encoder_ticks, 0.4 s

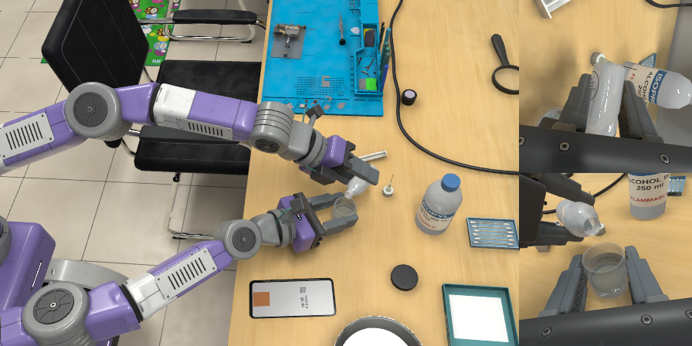R joints -15 98 58 25 46 -15 57, 759 228 33, 84 47 -28, 49 -87 0, 43. L joints 21 66 40 41 -66 33 -91, 796 281 64, 77 -1 -63, 61 -22 76, 32. Torso joints 24. Camera 687 -242 866, -10 55 -83, 99 9 -6
1878,3167,2709,2335,2569,1878,2695,43,2285,2803,2506,2512,1301,2423,1017,32,24

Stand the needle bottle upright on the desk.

1878,3166,2709,2336,2567,1878,2696,69,2309,2708,2451,2661,1309,2370,1284,27,24
